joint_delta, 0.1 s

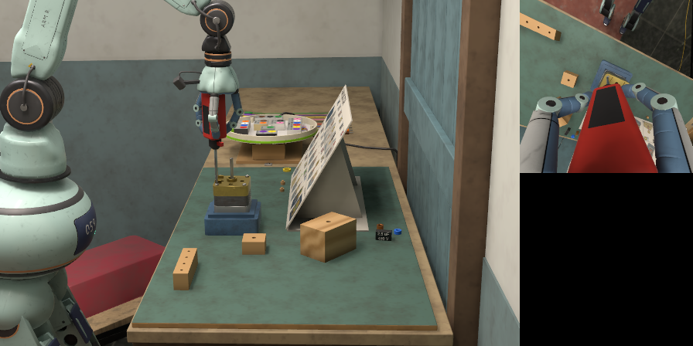R joints -3 8 114 1 54 -81, 399 25 257, -3 1 -100, 10 99 1, 38, tips 0 -26 144, 34 11 146, -11 16 144. Torso joints 306. Base. Camera 614 -1718 693, -7 95 -29, 100 6 -2

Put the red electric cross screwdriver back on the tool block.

R497496502491497425485t500538475i443478455m533468459
